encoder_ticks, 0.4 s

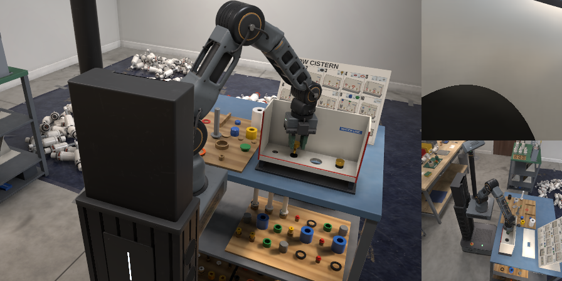R joints 41 25 112 0 44 -62, 377 -279 110, 0 0 -100, 36 -93 0, 26. Torso joints 483. Base. Camera -730 -365 701, 83 29 -48, 35 -94 3
2519,2328,3318,2051,2546,1337,26,483,0,0,2048

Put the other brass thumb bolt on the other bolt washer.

2518,2340,3320,2051,2532,1338,16,483,0,0,2048
